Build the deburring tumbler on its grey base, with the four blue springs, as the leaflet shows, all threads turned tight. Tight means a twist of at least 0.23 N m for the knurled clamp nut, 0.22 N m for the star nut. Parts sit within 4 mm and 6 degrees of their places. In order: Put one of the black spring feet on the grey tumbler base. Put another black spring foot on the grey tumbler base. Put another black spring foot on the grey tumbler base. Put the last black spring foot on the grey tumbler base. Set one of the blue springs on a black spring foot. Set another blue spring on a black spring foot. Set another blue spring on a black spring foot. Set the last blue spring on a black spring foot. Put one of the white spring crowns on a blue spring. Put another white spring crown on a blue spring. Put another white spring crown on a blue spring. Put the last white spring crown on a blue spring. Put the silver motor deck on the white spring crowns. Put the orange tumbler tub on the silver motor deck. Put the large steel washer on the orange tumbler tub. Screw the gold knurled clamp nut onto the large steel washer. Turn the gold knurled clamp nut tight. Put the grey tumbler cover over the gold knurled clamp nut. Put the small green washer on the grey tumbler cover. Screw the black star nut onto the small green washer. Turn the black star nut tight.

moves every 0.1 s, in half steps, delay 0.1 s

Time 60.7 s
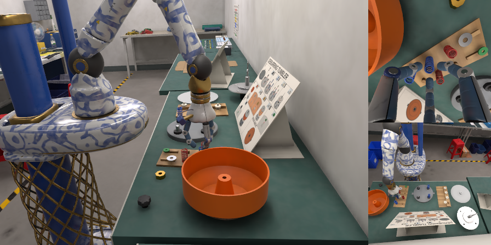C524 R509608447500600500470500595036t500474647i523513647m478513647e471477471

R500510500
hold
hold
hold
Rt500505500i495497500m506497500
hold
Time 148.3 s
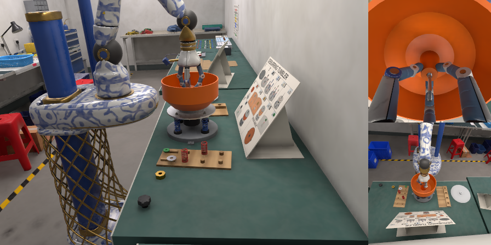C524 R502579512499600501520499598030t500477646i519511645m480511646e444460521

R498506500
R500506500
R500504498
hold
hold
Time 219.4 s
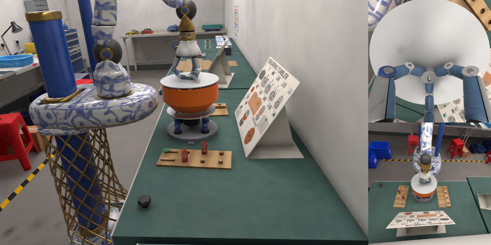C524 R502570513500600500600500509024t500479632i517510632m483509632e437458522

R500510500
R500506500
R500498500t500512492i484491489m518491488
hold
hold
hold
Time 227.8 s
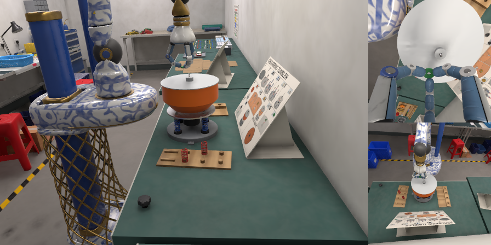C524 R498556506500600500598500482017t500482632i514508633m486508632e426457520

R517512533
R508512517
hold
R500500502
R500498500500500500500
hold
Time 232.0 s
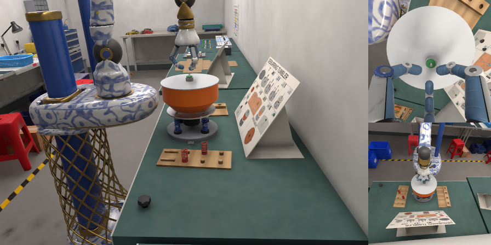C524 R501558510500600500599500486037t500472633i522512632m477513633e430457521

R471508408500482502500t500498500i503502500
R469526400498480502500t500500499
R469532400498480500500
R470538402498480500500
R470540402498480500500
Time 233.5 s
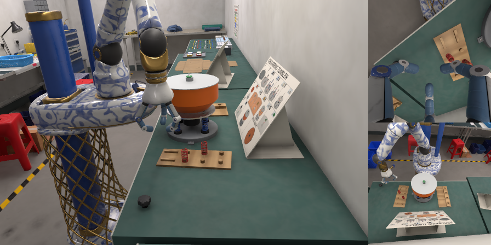C524 R477588433500600501592500539046t500469632i527515632m473515633e458470493

R473558410498480500500
R474560411498480498500
R474562413498480498500e503564424
R477562417498482498500
R482558430498488500500
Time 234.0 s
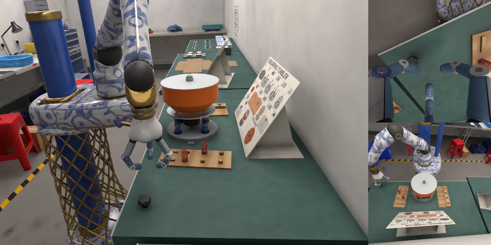C524 R469604409500600501583500556046t500469632i527515632m473515633e461486471

R485550448498494500500
R491538467498498498500
R496526482
R501514494
hold
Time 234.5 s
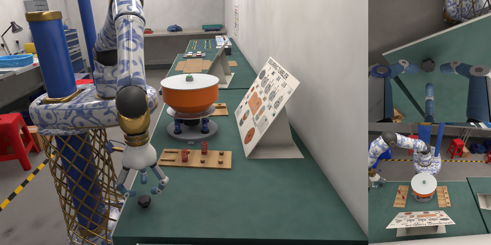C524 R466615398500600501580500559046t500469632i527515632m473515633e459498460

hold
hold
R498508498
R498518498
R497530496
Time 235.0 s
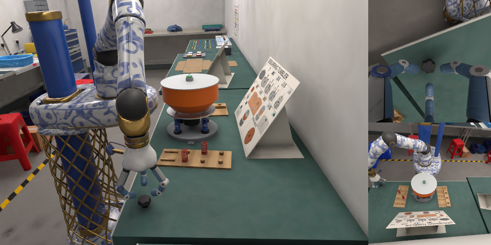C524 R466616398500600500580500559046t500469632i527515632m473515633e459499459

R497538496
R498532498
R498518500
R500508500
R500504500
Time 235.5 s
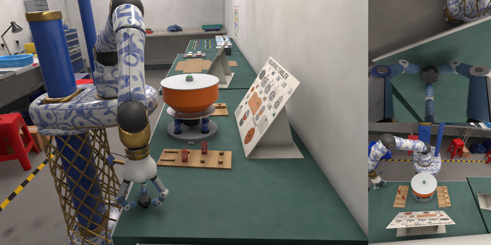C524 R466624397500600500580500559046t500469632i527515632m473515633e459504456

R500502500
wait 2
Rt500501500i498499500m503499500
Rt500503500i496498500m505498500
Rt500503500i496498500
Rt500504500i496498500m504497500
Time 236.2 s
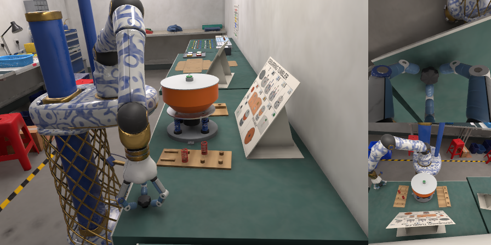C524 R466624397500600500581500559043t500470632i525514632m475514633e459504456

Rt500505500i496498500m504497500
Rt500505500i496498500m504497500
Ri496498500m502499500
Rt500500499i497498498m503498498
Rt500503498i494496496m507496496
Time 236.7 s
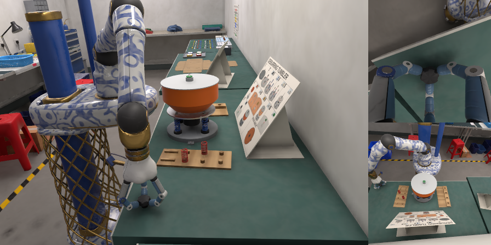C524 R466624397500600500581500559033t500475633i521512633m479512633e459504456

Rt500505496i491495494m510495493
R500498500m509495495
R500492500m508496495
R500482502t500505498i492496496
R501468504
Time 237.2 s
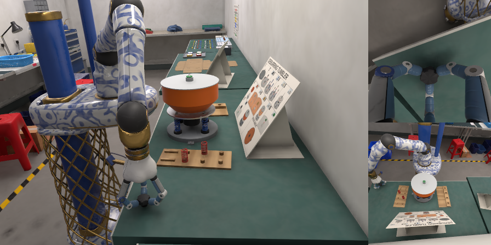C524 R466623397500600500581500559031t500475631i520511632m481511632e459504456

R504456509500496500500
R510440531500484500500
R518426556500472500500
R521426573502462502500e499426564
R525432581502454502500e495430566
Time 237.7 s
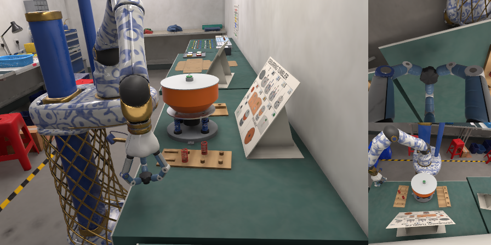C524 R468607406500600499571500571031t500475632i520511632m481511632e458491464

R527438584502452500500e487434568
R526440587502450500500
R526442587502450502500
R526444589502452502500
R527448590502452502500
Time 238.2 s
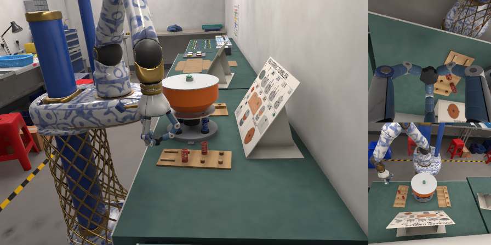C524 R476591429500600499532501595031t500475632i520511632m481511632e454474483

R529448590502452500500
R529450590502450500500
R527450590502450502500
R527450590502452502500
R529452590502452500500
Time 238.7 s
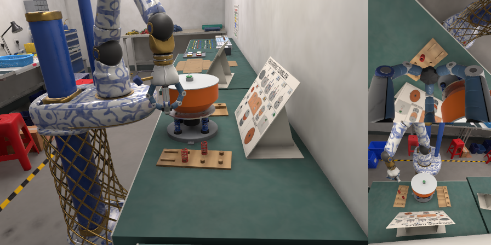C524 R483577454500600499487501599031t500475632i520511632m481511632e445463501

R529454592502452500500
R529454594502452502500
R529456594502452502500
R529456594502452500500
R531458594502452500500m507495496
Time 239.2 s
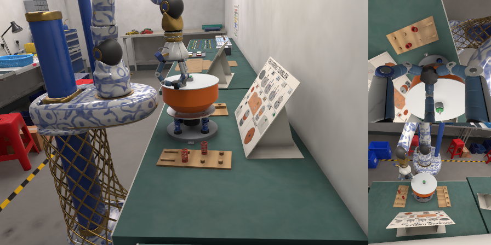C524 R491564479500600499445501584031t500475632i520511632m481511632e434458515

R531460594502450500500
R532462596502450500500
R529466594502456500500
R527476582502470502500
R521488565502486502500
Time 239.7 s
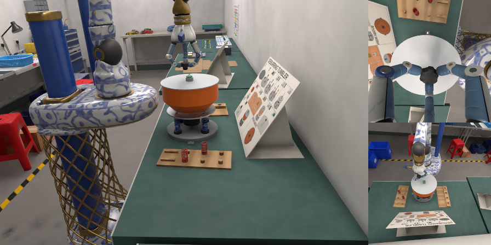C524 R499554504500600499415501553031t500475632i520511632m480510632e427457522

R515500544502494500500
R508506527
R504506511
hold
hold
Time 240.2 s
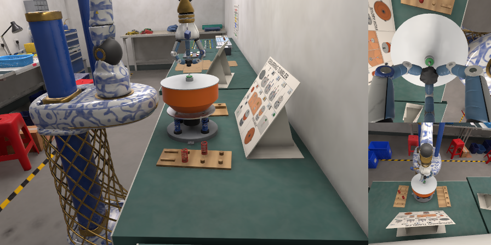C524 R502554513500600499413500549031t500475632i520511632m480510632e428457523

hold
R500508500
R500516500
R498518500
R498518500
R500518500
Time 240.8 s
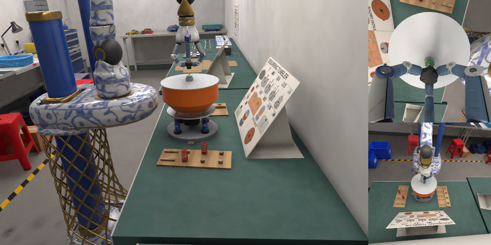C524 R502557513500600500413500550031t500475632i520511632m480510632e430457522

R500518500
R500512500
hold
hold
hold
hold
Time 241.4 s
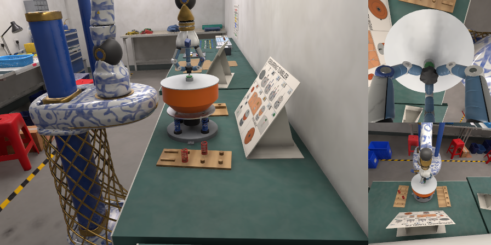C524 R501561513500600500413500550031t500475632i520511632m480510632e431457522

hold
R502502498
R502506498
R500510500
R498510500
R500510500
R500506500
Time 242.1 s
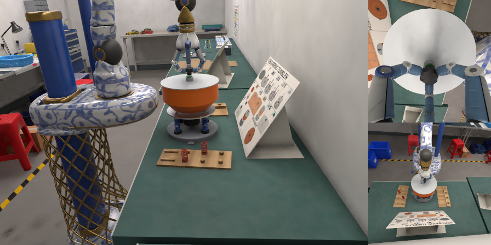C524 R502563513500600500413500550031t500475632i520511632m480510632e432457521

R500500500
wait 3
Rt500505497i493495496m507496497
hold
Rm508496496
R500500498500516500500t500509496i488492493m512493493
R500500498500538500500t500509495i488492492
R500500500500568500500
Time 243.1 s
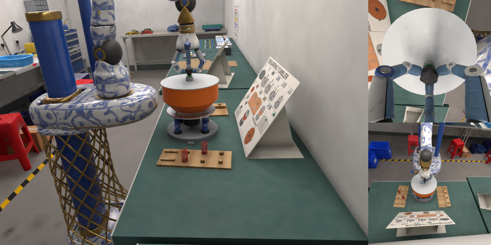C524 R502563513500600500416500554030t500476631i520511632m481511632e433457521

R500500500500596500500m512492493
R500500498500610500500
R500500498500614500500
R498500500500614500500
R498500500500614500500
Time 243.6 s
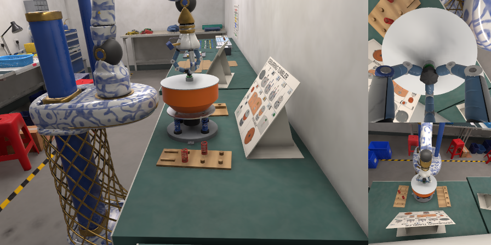C524 R502563513500600500486500599030t500476631i520511631m481511632e433457521

R498500500500614500500
R498500500500614500500
R498500500500614500500
R498500500500614500500
R498500500500614500500
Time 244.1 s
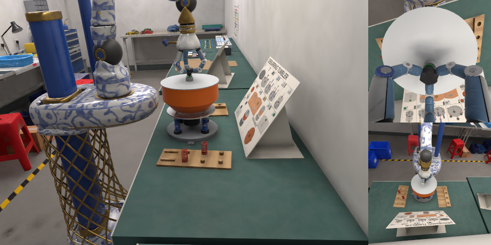C524 R502563513500600500581500559030t500476631i520511631m481511632e433458521

R496500503500614498500
R498500502500614498500
R498500502502612500500
R498500502502614500500
R498500502500614500500
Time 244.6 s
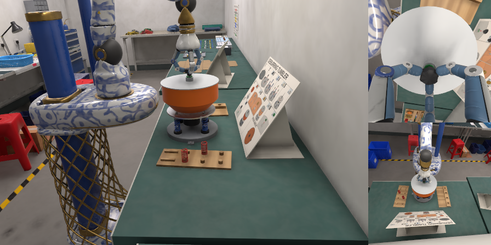C524 R502563513500600500591500458030t500476631i520511631m481511632e433457521

R498500502500614500500
R500500502500614500500
R500500502500614498500
R501500504500614498500
R501500504500612500500
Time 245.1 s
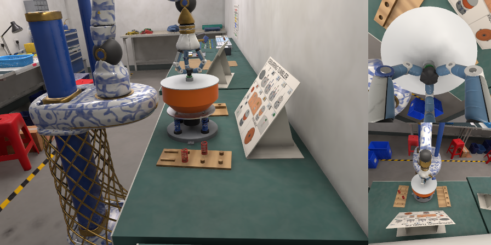C524 R502563513500600500505500400030t500476631i520511631m481511632e433457521

R500500502500614500500
R500500502500614500500t500508496i487493492m512491492
R502500502500612498500
R502500502500600498500
R502500502500580500500
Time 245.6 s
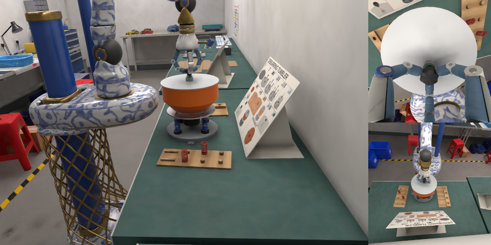C524 R502564513500600500415500447030t500476631i520511631m481511632e433457521

R502500500500550500500
hold
hold
R502500500500496500500i489494493m511492493
R502500500500490500500t500503498i495497497m505496497
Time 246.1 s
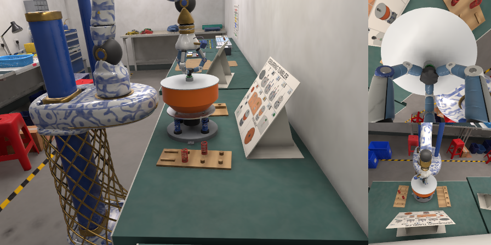C524 R502564513500600500401500484030t500476631i520511631m481511632e433457521

R502500500500474500500t500499500i500499500m501500500
R502500502500452500500t500499500i501500500m500501500
R500500502500422500500t500498500i501500500m499501500
R500500500500396500500t500498500i502500500m499501500
R500500500500386500500t500496500i503501500m497502500
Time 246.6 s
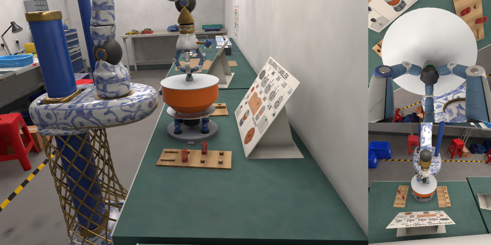C524 R502563513500600500414500449034t500474631i521513632m479511632e433457521

R500500500500384500500t500498500
R500500500500384500500
R500500500500384500500t500499501i501501500m498501500
R500500500500384500500i501501500m499501500
R500500500500384500500m499501500
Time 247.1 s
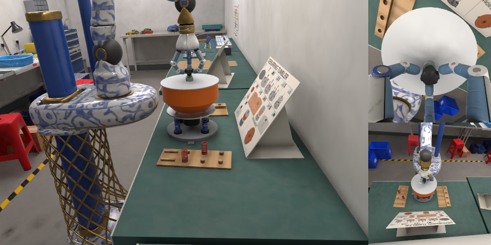C524 R502564513501600500505500400040t500471631i524514632m476513632e433457521

R500498500500384500500t500500501
R500498500498384500500
R500500500498386500500
R500500500500384502500i501500501
R500500500500384502500
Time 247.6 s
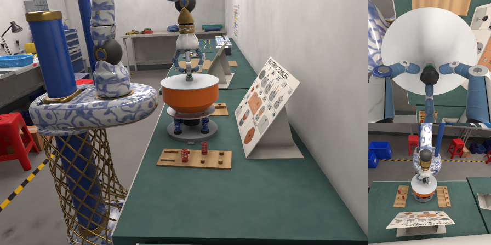C524 R502563513501600500591499459042t500471633i525514632m475514632e432457521

R502500500500386500500
R500500500500384500500
R500498500500384500500
R500498500500384500500
R500500500500384500500
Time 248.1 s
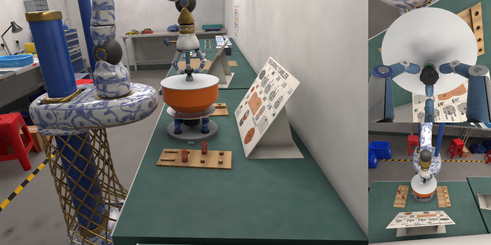C524 R502563513500600500578500562043t500471633i526514633m475514632e433457521

R500500500498384500500
R500500500498386500500
R500500502500384500500
R500500500500384500500
R500498500500384500500
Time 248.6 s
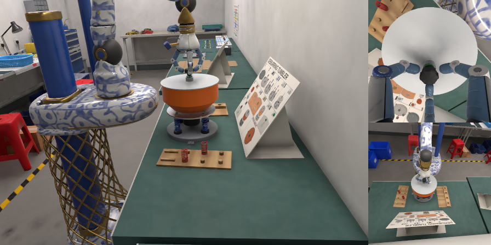C524 R502563513500600500481500598043t500471633i526514633m475514632e433457521

R500498500500388500500
R500500500500406500500
R500500500498428500500
R500500500498460500500
R500500500500486500500
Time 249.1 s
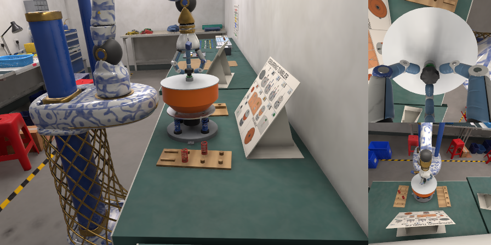C524 R502563513500600500410500543043t500471633i526514633m475514632e433457521

hold
hold
R498498500500504500500t500504500i497499500m502499500
R500498500500508500500t500506500i495498500m504498500
R500500500500510500500i495498500m504498500
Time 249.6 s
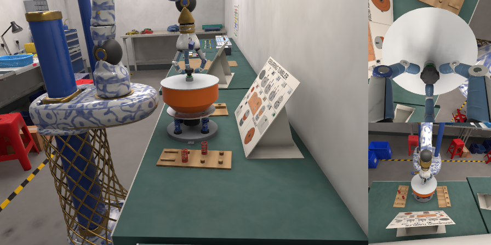C524 R502563513500600500408500538042t500471633i526514633m475514632e433457521

R500500500500510500500t500504500i495497500m504498500
R500500500500518500500t500498500i499500500m504498500
R500500500500532500500i500500499m504498500
R500500500500566500500t500501499i496498498m502499499
R500500500500600500500t500506497i490495495m506496496
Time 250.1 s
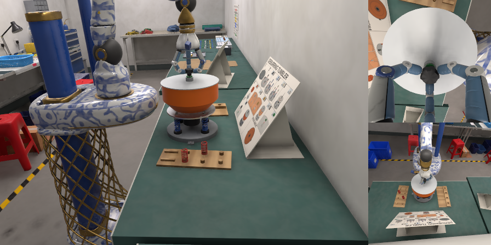C524 R502563513500600500415500553034t500474633i522513633m480512633e433457521

R500500500500614500500t500509496i487493493m510493493
R500500500500616500500t500509495i487493492m511492492
R500500500500618500500t500510495i487492492m512492492
R500500500500618500500i486492491m513492491
R500498500500618500500t500510495
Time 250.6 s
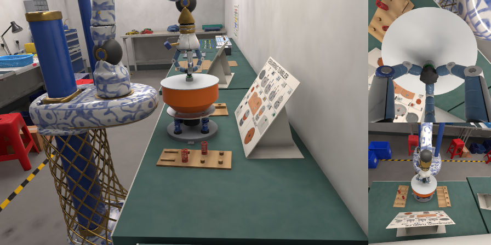C524 R502563513500600500502500600030t500476632i520511632m481511632e433458521

R498498500500618500500i487492492
R498500500500618498500
R498500500500616498500
R498498500500618500500
R498498502502618500500
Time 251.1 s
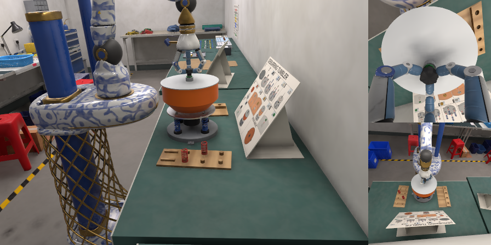C524 R502564513500600500590500543030t500476632i519512632m481511632e433457521

R498500502500618498500
R498500502500618498500
R498498502500616500500
R498498502500616500500
R499500504500618500500
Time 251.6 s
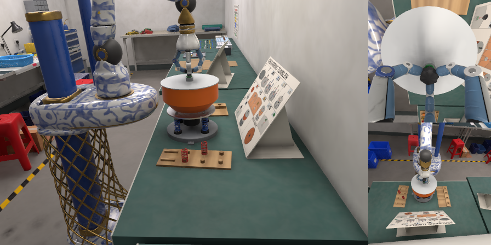C524 R502564513500600500579500438030t500476632i519512632m481512632e433458521

R499500504500616498500
R501498504500618498500
R501498504500618500500
R501500504500616500500
R501500504500618500500
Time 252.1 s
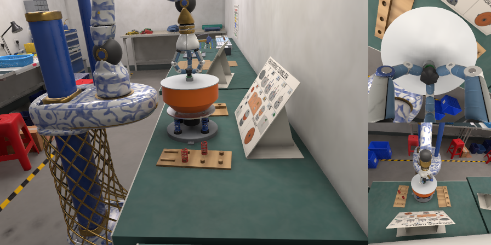C524 R502564513500600500480500402030t500476632i519512632m481512632e433458521

R501498504500618500500
R502500502498612500500
R502500502498596500500
R502498502500574498500
R502498502500540498500
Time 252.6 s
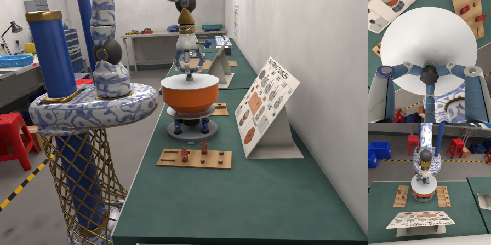C524 R502564513500600500405499467030t500476632i520512632m482512632e433458521

R502500502500512500500
hold
hold
R502498502500496500500t500505497i493495496m506495496
R502498502500490500500t500501500i499500500m501500500
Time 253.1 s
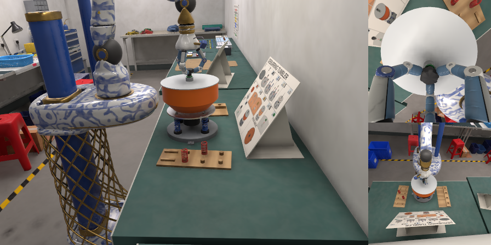C524 R502564513500600500401500485030t500476632i520512632m482512632e433457521

R502500502500472500500t500499500i501500500m499500500
R502500502500450500500t500498500i501500500m499501500
R500500500500420500500t500497500i501500500m499501500
R500500500500396500500t500497500i502500500m498501500
R500500500500386500500t500497500i504501499m495502500
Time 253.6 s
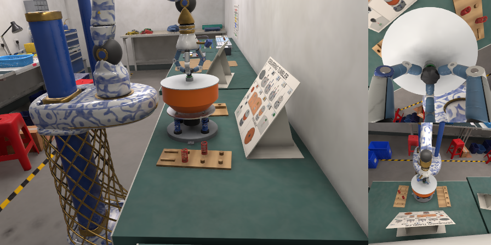C524 R502564513500600500414500449035t500474632i522514633m479513632e433457521

R500500500500384500500i504501499
R500498500500384500500
R500498500500384500500i501500500
R500500500500384500500
R500500500500384502500
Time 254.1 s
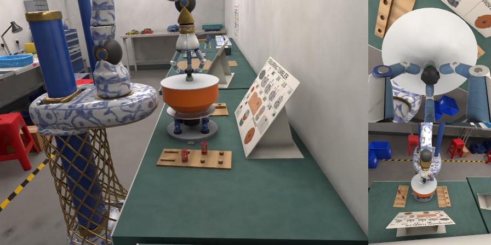C524 R502563513501600500505500400043t500471632i526515632m475515632e433457521

R500500500500384502500
R500500500500384500500
R500500500500384500500
R500498500500384500500
R502498500500384500500
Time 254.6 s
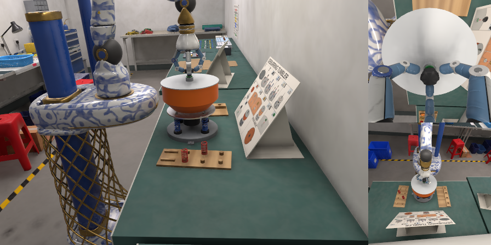C524 R502564513500600500591500459043t500471632i526515632m474515632e433457521

R500500500500384500500
R500500500500384500500
R500500500500386500500
R500500500498384500500
R500500500498384500500
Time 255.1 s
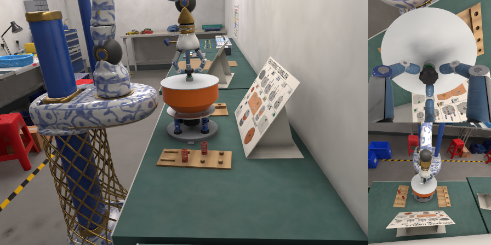C524 R502563513500600501578499562043t500471632i526515632m474515632e433457521

R500498500500384502500
R500498500500384502500
R500500500500384500500
R500500500500384500500
R500500500500384500500
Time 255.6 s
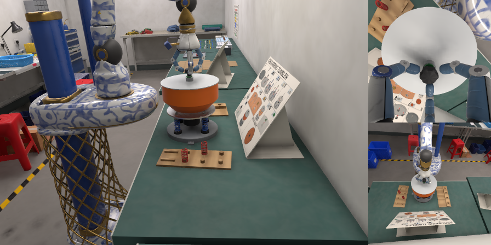C524 R502563513500600500480500598043t500471632i526515632m474515632e433458521

R500500500500388500500
R500498500500406500500
R500498498500428500500
R500500498500460500500
hold
